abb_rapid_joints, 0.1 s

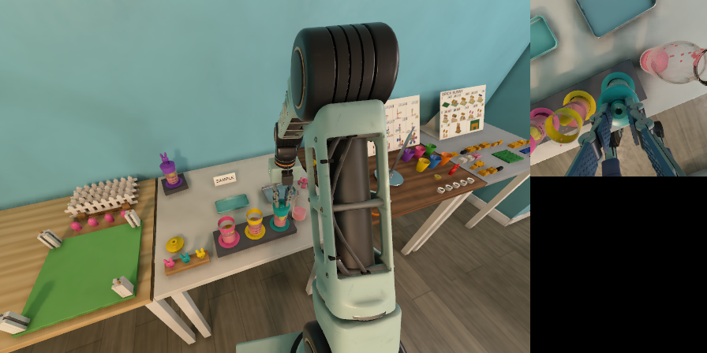R joints -3 29 -7 107 5 44 -7, 502 -18 162, 1 0 -100, 2 -100 0, 22. Torso joints 375. Base. Camera 2 122 739, 74 -12 -66, -16 -99 0
MoveAbsJ [-3.1,28.7,-6.6,107.3,4.7,43.8,-7.2], vmax, fine, tool0;
g_MoveTo 22.3;
Set_torso [375.2];
Set_base [0.0,0.0,0.0];

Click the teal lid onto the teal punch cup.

MoveAbsJ [-2.9,30.2,-6.4,107.3,4.9,42.4,-7.4], vmax, fine, tool0;
g_MoveTo 11.8;
Set_base [0.0,0.2,0.0];
